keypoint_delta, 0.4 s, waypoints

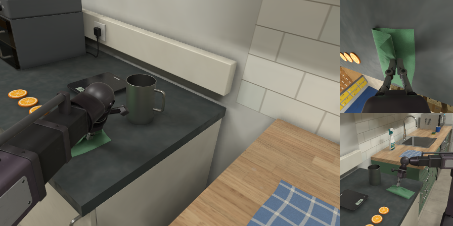R -197 504 646, -28 89 36, 55 46 -70, 2. Camera 1398, 5 53 85, 100 -9 0

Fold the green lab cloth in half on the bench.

R493506516531523462528512467
